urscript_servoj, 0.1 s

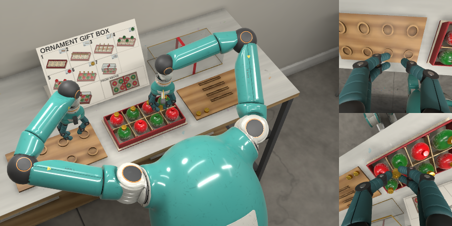R joints 144 57 -93 116 116 -78 18, 410 -52 123, 1 1 -100, 41 91 2, 11, tips 0 -15 145, 12 13 146, -12 13 147. L joints 118 95 -70 120 -72 97 -36, 430 301 132, 1 4 -100, 0 -100 -4, 23, tips 0 21 145, 12 -19 146, -12 -19 147. Torso joints 361. Base. Camera -585 524 1543, 53 -33 -79, -47 -88 5
servoj([2.5191, 0.9990, -1.6284, 2.0263, 2.0185, -1.3550, 0.3188]) # right
rq_move(232) # right
set_thumb([0.000, -0.015, 0.145]) # right
set_index([0.012, 0.013, 0.146]) # right
set_middle([-0.012, 0.013, 0.147]) # right
servoj([2.0586, 1.6547, -1.2246, 2.0899, -1.2530, 1.6906, -0.6364]) # left
rq_move(210) # left
set_thumb([0.000, 0.021, 0.145]) # left
set_index([0.012, -0.019, 0.146]) # left
set_middle([-0.012, -0.019, 0.147]) # left
set_torso([0.361])
set_base([0.000, 0.000, 0.0000])

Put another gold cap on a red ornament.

servoj([2.5184, 0.8857, -1.5985, 1.9275, 2.0316, -1.3661, 0.1738]) # right
rq_move(254) # right
set_thumb([0.000, -0.006, 0.142]) # right
set_index([0.012, 0.007, 0.144]) # right
set_middle([-0.012, 0.007, 0.145]) # right
servoj([2.0581, 1.6552, -1.2247, 2.0898, -1.2528, 1.6894, -0.6369]) # left
